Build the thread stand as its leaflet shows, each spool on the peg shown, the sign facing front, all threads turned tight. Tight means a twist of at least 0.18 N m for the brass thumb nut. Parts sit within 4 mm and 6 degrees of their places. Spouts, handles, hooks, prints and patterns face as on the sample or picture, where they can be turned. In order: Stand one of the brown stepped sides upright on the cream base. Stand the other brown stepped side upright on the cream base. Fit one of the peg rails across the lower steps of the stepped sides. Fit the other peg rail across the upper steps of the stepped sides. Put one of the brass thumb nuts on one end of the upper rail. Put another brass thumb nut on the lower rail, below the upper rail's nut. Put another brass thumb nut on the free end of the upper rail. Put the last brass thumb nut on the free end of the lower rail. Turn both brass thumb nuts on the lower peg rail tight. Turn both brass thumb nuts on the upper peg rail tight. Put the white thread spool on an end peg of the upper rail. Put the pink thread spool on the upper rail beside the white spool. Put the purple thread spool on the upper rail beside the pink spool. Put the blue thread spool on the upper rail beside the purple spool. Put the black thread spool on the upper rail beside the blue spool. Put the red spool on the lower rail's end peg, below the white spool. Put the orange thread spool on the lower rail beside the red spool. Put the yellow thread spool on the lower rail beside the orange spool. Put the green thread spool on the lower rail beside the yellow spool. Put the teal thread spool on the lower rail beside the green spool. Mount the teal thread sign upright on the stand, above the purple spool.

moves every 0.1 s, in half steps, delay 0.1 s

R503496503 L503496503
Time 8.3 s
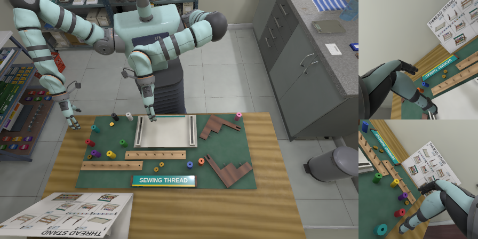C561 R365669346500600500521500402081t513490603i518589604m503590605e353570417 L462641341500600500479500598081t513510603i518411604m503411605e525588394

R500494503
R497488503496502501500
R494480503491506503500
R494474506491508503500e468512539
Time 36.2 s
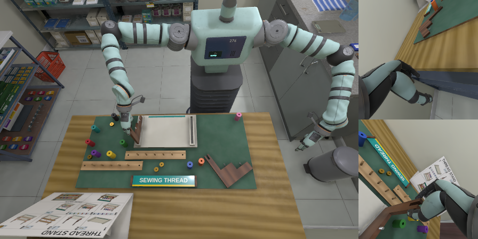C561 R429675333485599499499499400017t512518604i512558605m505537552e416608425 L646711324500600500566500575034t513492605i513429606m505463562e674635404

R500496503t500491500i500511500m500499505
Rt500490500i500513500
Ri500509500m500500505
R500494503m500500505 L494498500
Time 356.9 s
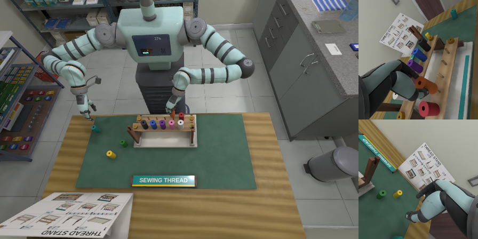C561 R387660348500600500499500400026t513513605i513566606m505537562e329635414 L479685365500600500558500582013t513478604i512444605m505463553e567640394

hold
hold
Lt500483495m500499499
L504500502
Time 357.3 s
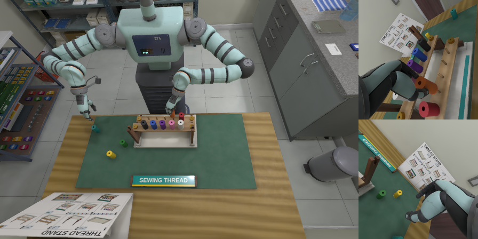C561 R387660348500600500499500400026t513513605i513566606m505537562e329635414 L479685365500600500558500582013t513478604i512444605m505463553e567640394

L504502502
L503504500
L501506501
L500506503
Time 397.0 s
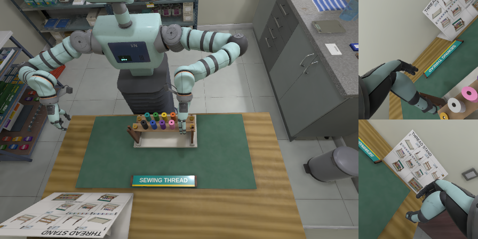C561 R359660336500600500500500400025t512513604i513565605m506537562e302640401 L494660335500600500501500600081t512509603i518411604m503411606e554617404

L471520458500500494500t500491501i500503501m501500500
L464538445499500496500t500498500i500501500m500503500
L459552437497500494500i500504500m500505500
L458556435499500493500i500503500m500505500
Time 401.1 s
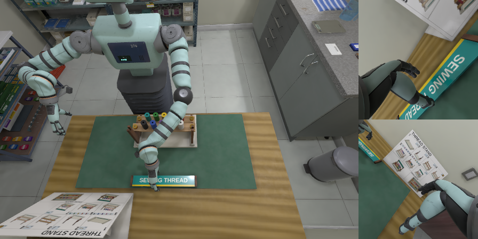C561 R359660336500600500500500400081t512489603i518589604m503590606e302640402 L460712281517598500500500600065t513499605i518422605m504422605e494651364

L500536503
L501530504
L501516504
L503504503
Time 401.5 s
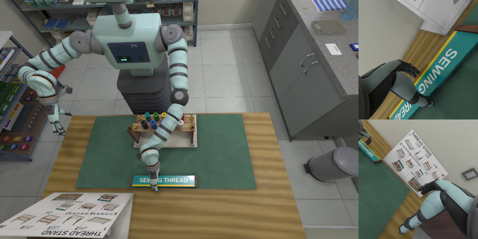C561 R359660336500600500500500400081t512489603i518589604m503590606e302640401 L460721281517598500500500600065t513499605i518422605m504422605e490655365

hold
hold
L501496504t500497500i500505500m500503500
Lt500496500i500507500m500505500
Lt500496500m500505500
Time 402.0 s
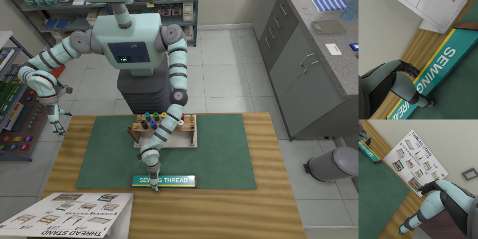C561 R359660336500600500500500400081t512489603i518589604m503590606e302640402 L460721281517598500500500600064t513499605i518423605m504422605e490656366

Lt500496500i500506500m500505500
Lt500496500i500506500m500505500
Lt500496500i500506500m500505500
Lt500501500i500500501m500505500
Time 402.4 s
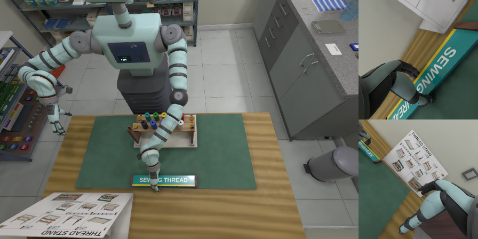C561 R359660336500600500500500400081t512489603i518589604m503590606e302640402 L460722281517598500500500600053t513495605i518430605m504429605e490656366

Li500499500m500505500
Lt500493500i500504500m500501500
Lt501482499i500511499m500503499
Lt502473496i499516497m500506498
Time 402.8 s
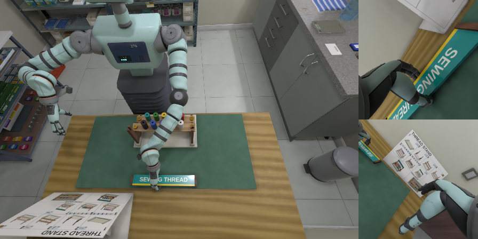C561 R359660336500600500500500400081t512489603i518589604m503590606e302640402 L460721281517598500500500600051t513496605i518431605m504432606e490656366

Lt501474496i499516497m500508498
Lt501474496i499518497m500510498
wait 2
R523490503491494503500t500503501i500497501m500497500 L503482503m500509498
R544484505484488504500t500509501i500491501m500491500 L501464504
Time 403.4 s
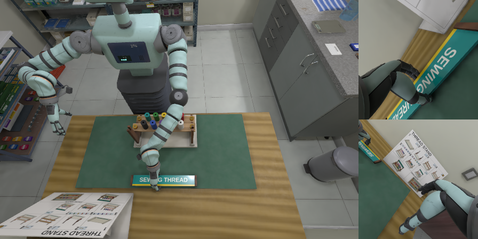C561 R359660336500600500500500400081t512489603i518589604m503590606e302640402 L460721281517598500500500600048t513493605i517433605m503432605e490656366

R565478507476484507500t500511501i500489501m500489500 L503448506e524474493
R583474509469480508500t500512501i500488500m500489500 L504434507500498503500e530466491
R595470509464474509500t500512500i500489500m500489500 L501420513501492507500
R600470509463472510500t500511500i500489500m500488500 L500406520504488510500
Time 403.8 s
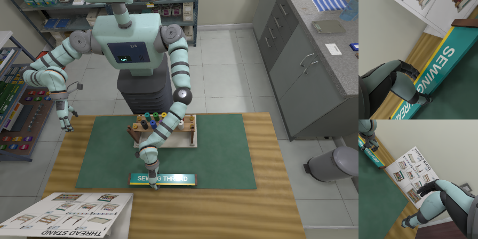C561 R372656336496598482512483402066t512500605i518578605m503579605e306643395 L460712282517599500500500600048t513493605i517433605m503432605e496650364

R603470509463474510500t500511500i500489500m500488500 L499398528507482516500
R602470508462474509500t500504500i500496500m500495500e568536446 L496394534507478521500
R600470509460472510500t500503500i500496500m500495500 L495396541508472523500
R600472509460472510500t500503500 L495400547509468527500
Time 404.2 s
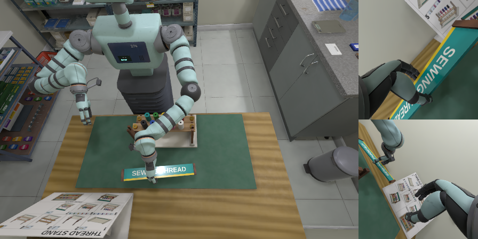C561 R394650336495589454533458416041t512512605i518565606m503566606e320648382 L459691287504600504487496599048t513493605i517433605m503432605e505642364

R599472508462472509500t500499500i500499500m500499500 L496404551512466530500e534454504
R597472506463472510500t501506499i500495499m500497499 L499406551513464531500e534450506
R598472504463472510500t500502500i500499500m500500499 L506406547512462533500e535452511
R598472504462472509500t500505499i500497499m500498499 L515408544511462531500
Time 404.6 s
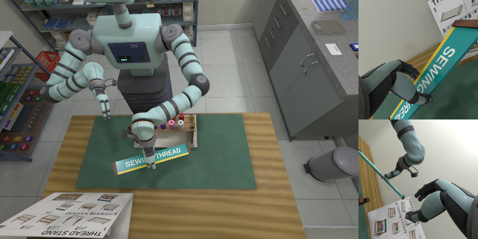C561 R416644336500571430553440440038t513513605i518563605m504564605e334652373 L457670298481598510465484592048t512493605i517433605m503432605e513632365

R598474504462472509500t500499500i500502500m500501500e543474473 L523410539512464533500
R596474499462472509500t500499500e544466474 L532410533512464533500
R596474497463472510500e543464476 L543410528512464533500
R595476495463472510500e546460478 L550412524511464531500
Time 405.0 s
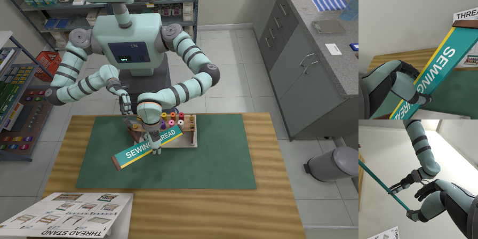C561 R439637336512548413568432472035t513516604i518563605m504563605e346647367 L462651306455589508447466578048t512493605i517433605m503432605e523622370

R594476494464472509500e546458481 L551420518511466529500
R589476489464474509500e546460484 L548430515509470527500
R578480483469478508500e541466488 L541444514508476523500
R563484479477482505500 L531460512507480519500
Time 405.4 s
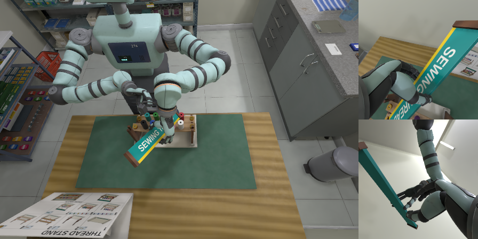C561 R461632334527524407575435505036t513515604i518563605m504564605e358639362 L472634309435576500439448560048t512493605i517433605m503432605e532614377

R539490477487488504500 L518478507505486511500
R517496478494494503500 L510494504503492506500
R503496486
L498498504
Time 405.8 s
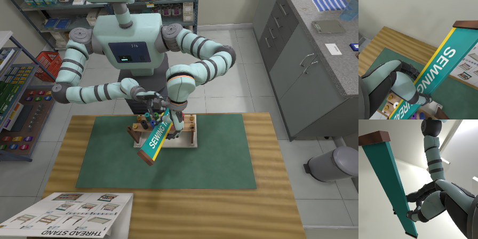C561 R472630330535514407577439520036t513515604i518563605m504564605e364635361 L478629310428569495438440551048t512493605i517433605m503432605e536612381

hold
hold
hold
R499498501
L494498503
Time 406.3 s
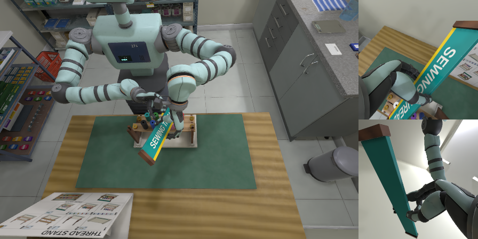C561 R472630329535514408577439520036t513515604i518563605m504564605e364635361 L478629311428569495438440551048t512493605i517433605m503432605e536612381

hold
L494496503
hold
hold
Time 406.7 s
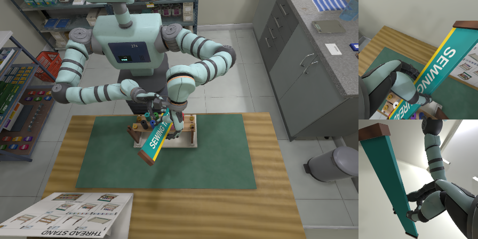C561 R472630329535514407577439520036t513515604i518563605m504564605e364635361 L477629311428569495438440551048t512493605i517433605m503432605e536612381

R497496503
R499498496497500500500
R499500482494498500500
R503502472
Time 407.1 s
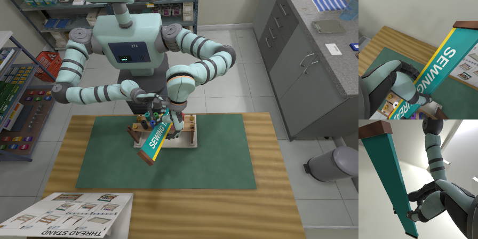C561 R472630328536513407577439521036t513515604i518563605m504564605e364635361 L477629311428569495438440551048t512493605i517433605m503432605e536612381

R508502468
R509500472e513496499
R508498479e513494499
R505498487e508498500
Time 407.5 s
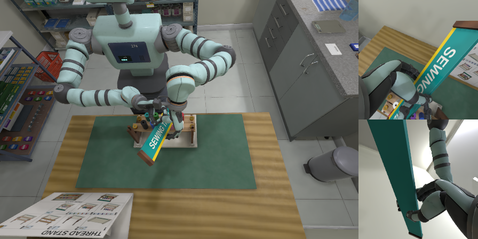C561 R474631320536511407576439522036t513515604i518563605m504564605e366635361 L477629311428569495438440551048t512493605i517433605m503432605e536612381

Re503500500
hold
hold
hold
hold
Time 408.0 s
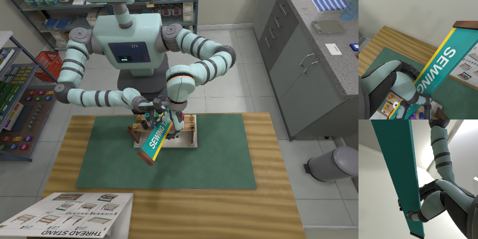C561 R475631319536512408576439522036t513515604i518563605m504564605e367635361 L477629311428569495438440551048t512493605i517433605m503432605e536612381

hold
R494496503
hold
hold
R497496503
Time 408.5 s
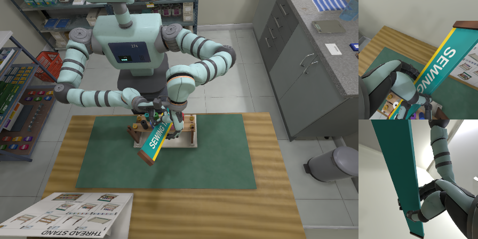C561 R474631319536512408576439522036t513515604i518563605m504564605e367635361 L477629311428569495438440551048t512493605i517433605m503432605e536612381

hold
Rt500503500i500498500m500498500
Rt500505500i500496500m500496500
Ri500496500
Rt500504500i500496500m500496500
Rt500504500i500496500m500496500
Rt500504500i500496500m500496500
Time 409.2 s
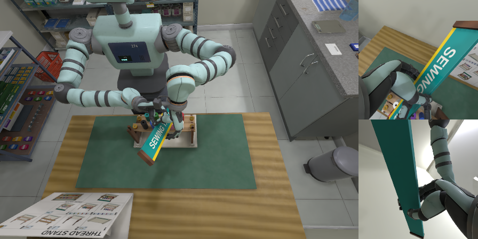C561 R475631319536512408576439522027t513520604i517559605m504560605e367635361 L477629311428569495438440551048t512493605i517433605m503432605e536612381

Rt500504500i500496500m500496500
Rt500504500i500496500m500496500
Rt500504500i500496500m500496500
Rt500504500i500496500m500496500
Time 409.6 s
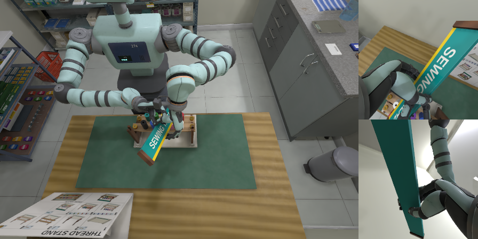C561 R474631319536512408576439522018t513524604i517555605m504555605e367635361 L477629311428569495438440551048t512493605i517433605m503432605e536612381

Rt500504500i500496500m500496500
Rt500504500i500496500m500496500
Rt500504500i500496500m500496500
Rt500504500i500496500m500496500
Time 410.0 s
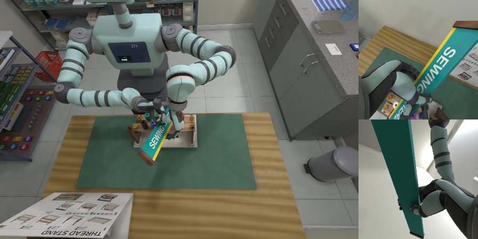C561 R474631319536512408576439522009t513529604i517550605m504550605e367635361 L477629311428569495438440551048t512493605i517433605m503432605e536612381

Ri500495500m500495500
Rt500503499i500498500m500499500
Rt501509497i500496498m500498499
Rt501515494i500493496m500497497
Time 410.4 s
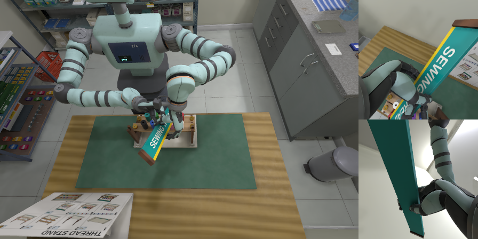C561 R475631319536512408576439522005t513530605i518547606m504547606e367635361 L477629311428569495438440551048t512493605i517433605m503432605e536612381

Rt501515494i499491496m500496497
Rt501515494i499490496m500495497
Rt501514495
hold
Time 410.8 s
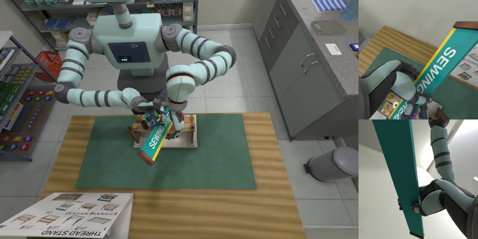C561 R474631319536512408576439522003t513532604i517547605m503548605e367635361 L477629311428569495438440551048t512493605i517433605m503432605e536612381

hold
Lt501486499i500509499m500504499
L500496503t501500500i500501500m500501500
L500494503t500501500i500499500m500499500
L500494503t500501500i500498500m500498500
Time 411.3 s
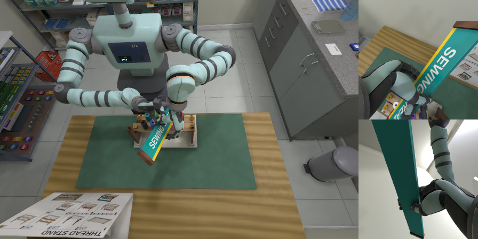C561 R475631319536512408576439522003t513532604i517547605m503548605e367635361 L477629311428569495438440551049t512494605i517432605m503432605e536612381

L503490503t500501500i500498500m500497500
L507486504t500502500i500497500m500497500
L517478506t500507500i500490500m500491500
L525470506t500505500
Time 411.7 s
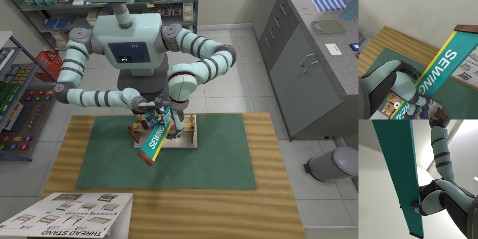C561 R474631319536512408576439522003t513532604i517547605m503548605e367635361 L479628311428569495438440551054t512496605i518430605m503429605e536611381

L530466505
L530466505
L521474505
L510482504
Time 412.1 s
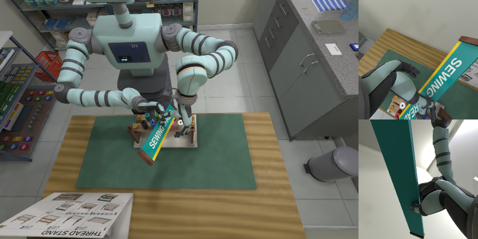C561 R475631319536512408576440522003t513532604i517547605m503548605e367635361 L485621311428569495438440551067t512501605i518421605m503421605e538608384

L503490503
hold
hold
L498508510497508494500
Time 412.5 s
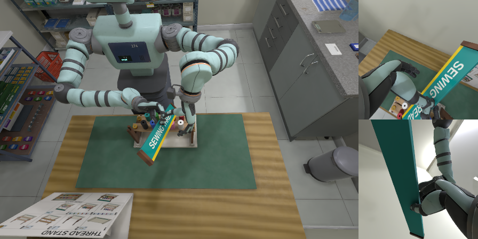C561 R474631319536512408576439522003t513532604i517547605m503548605e367635361 L487619311428569495438440551068t512501605i518421605m503421605e538607384

L501520516493516487500
L502530520491524481500
L502538526489532477500
L504546530485538473500
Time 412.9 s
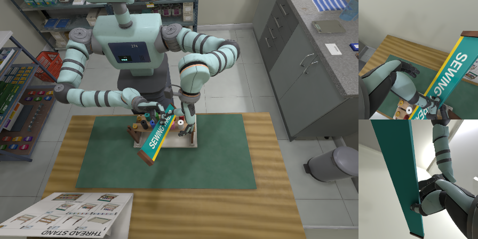C561 R474631319536512408576439522003t513532604i517547605m503548605e367635361 L488624314434575499440448560068t512501605i518421605m503421605e540610386

L505550531485540470500
L503552533485540470500
L503552533485540470500
L503552533487540469500
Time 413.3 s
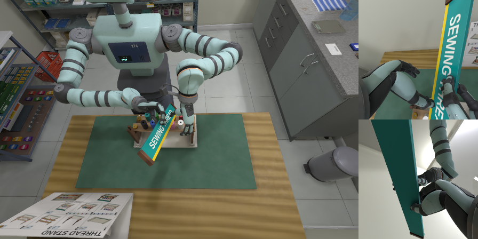C561 R475631319536512408576440522003t513532604i517547605m503548605e367635361 L490636320453588507452468581068t512501605i518421605m503421605e545616390

L502552534485542470500
L502552534485542470500e518536522
L503550533485540470500e516534523
L504546530488534473500e515528522
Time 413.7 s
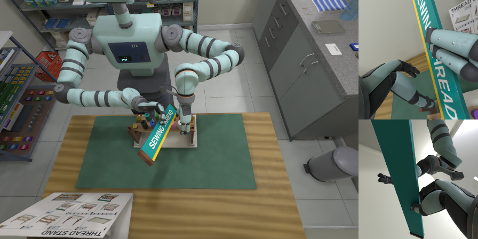C561 R474631319536512408576439522003t513532604i517547605m503548605e366635361 L492649327478597507475487596068t512501605i518421605m503421605e550622395

L502538528489530477500
L501532521492524483500
L500518514493516487500
L498510510497508494500
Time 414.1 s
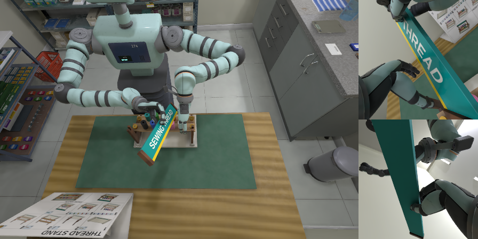C561 R475631319536512408576439522003t513532604i517547605m503548605e366635361 L494659333497600501497499600068t512501605i518421605m503421605e553627400

hold
L499496501500500500500
hold
B500500501
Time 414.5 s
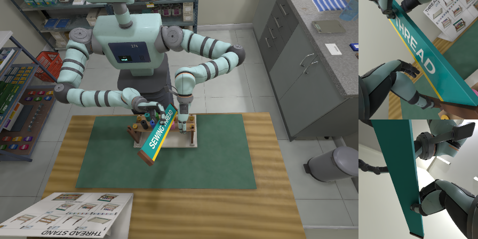C561 R474631319536512408576439522003t513532604i517547605m503548605e366635361 L494660333499600500501500600068t512501605i518421605m503421605e554628401

L497496503 B499505510
B496515526
B493524543
R517496509499500501500 B492530555
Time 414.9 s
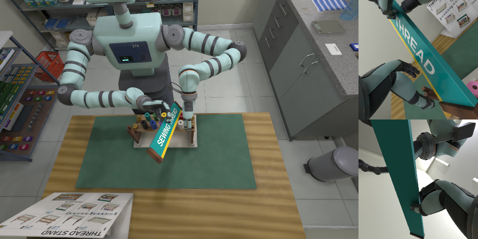C561 R483631322541512410575439526003t513532604i517547605m503548605e373635359 L502660338500600500495500600068t512501605i518421605m503421605e558628407

B491533560
B491531557
B492526547
B495518533
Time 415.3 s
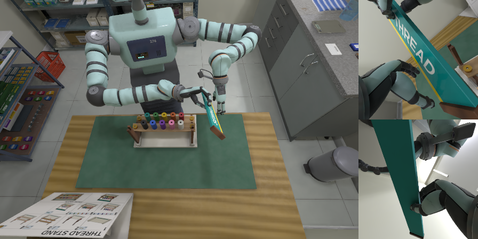C561 R522631340556512418570440539003t513532604i517547605m503548605e402635356 L538661358499600499478500598068t512501605i518421605m503421605e577627435

B498508515
hold
hold
hold
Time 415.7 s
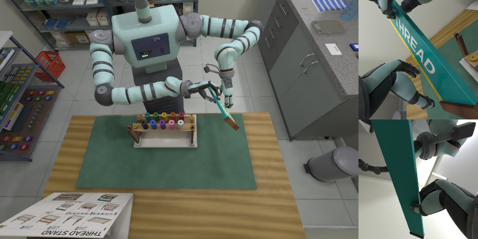C561 R527631344560511421567439542003t513532604i517547605m503548605e412635355 L542660363500600500474500597068t512501605i518421605m503421605e582628444

hold
hold
hold
hold
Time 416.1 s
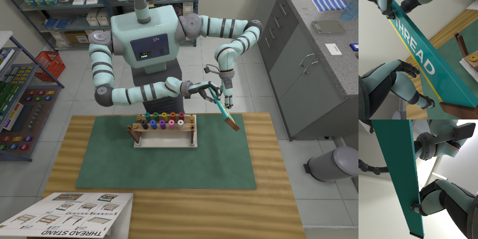C561 R528631344560511421568440542003t513532604i517547605m503548605e413635356 L543660363499600500474500597068t512501605i518421605m503421605e582628445

hold
hold
R492492500501496501500 L507496516
R487486501501492504500 L520496533
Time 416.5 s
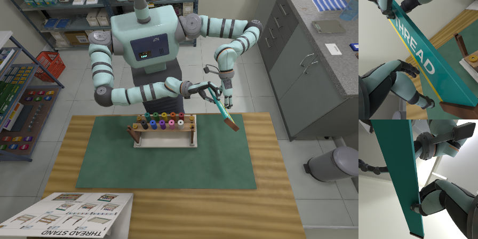C561 R527631344560512421567439542003t513532604i517547605m503548605e412635356 L542660363499600500474500597068t512501605i518421605m503421605e582628444

R479488501500488506500 L530496549
R469496499500484508500 L537496559
R461502493500480511500 L535496557501500499500
R455504490501478513500 L531496550
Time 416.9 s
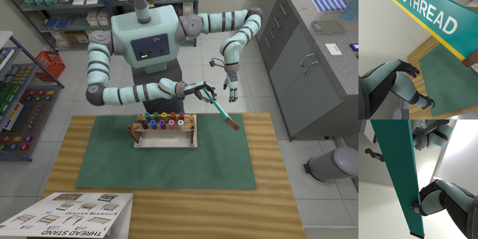C561 R523630343567516428566443549003t513532604i517547605m503548605e406631354 L550660374499600499474500597068t512501605i518421605m503421605e583621459

R449510488503474514500 L525496537
R447514487502468517500 L518496527
R444518485502468517500 L508496514
R444518485502468517500
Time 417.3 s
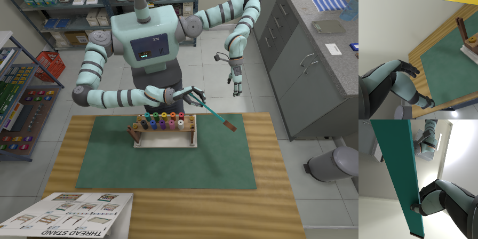C561 R512634341579525444561450562003t513532604i517547605m503548605e392631353 L556660381500600500474500597068t512501605i518421605m503421605e580609471

R445518486502468520500
R445518486502468520500
R445518486502468517500 L498496504
R445520486502468517500
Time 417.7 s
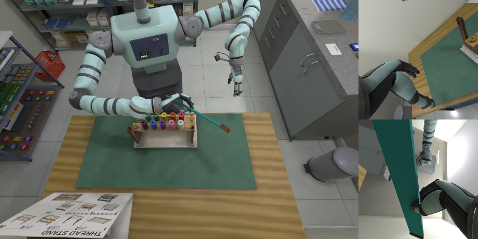C561 R501639338585538464551457575003t513532604i517547605m503548605e383639355 L556660381500600500474500597068t512501605i518421605m503421605e579608472

R444518487502466517500
R445518486502466517500
R447518485502468517500
R448518486502468520500
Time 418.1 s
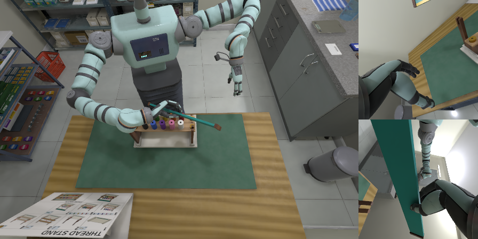C561 R489644336585550486536462585003t513532604i517547605m503548605e381638355 L556660382500600500474500597068t512501605i518421605m503421605e579607472

R448520489502468520500
R448518489501468518500
R449518488502468517500
R454518489502470517500
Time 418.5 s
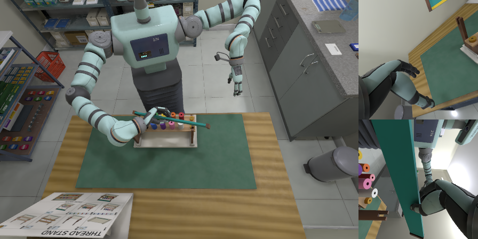C561 R477650333578562507520464591003t513532604i517547605m503548605e384633354 L556660382500600500474500597068t512501605i518421605m503421605e579607472

R461516491501474516500
R466514494501478513500
R470514495501482510500
R477516497501484510500
